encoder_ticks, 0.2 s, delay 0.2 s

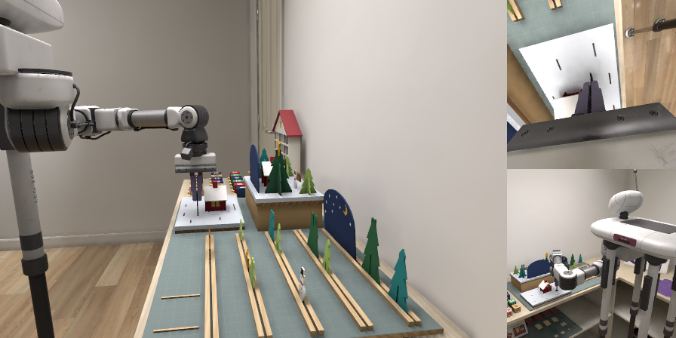R joints -100 89 89 130 89 91 60, 542 208 85, 0 0 -100, -100 0 0, 3. Torso joints 642. Base. Camera 571 -772 334, 13 98 -17, 99 -14 -1
913,3065,3056,3529,3064,3087,2728,3,642,0,0,2048

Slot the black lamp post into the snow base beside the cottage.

913,3056,3058,3529,3072,3091,2729,0,641,0,0,2048
